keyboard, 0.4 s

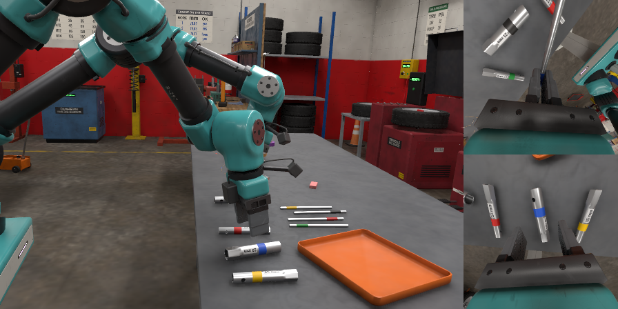R 53 307 744, 17 98 7, 37 0 -93, 58. L 32 242 965, -33 92 -21, -77 -39 -50, 7. Camera 1233, 1 22 98, 100 -4 0

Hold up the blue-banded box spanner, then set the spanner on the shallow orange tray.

L> a1 r1 s4 q1 x7
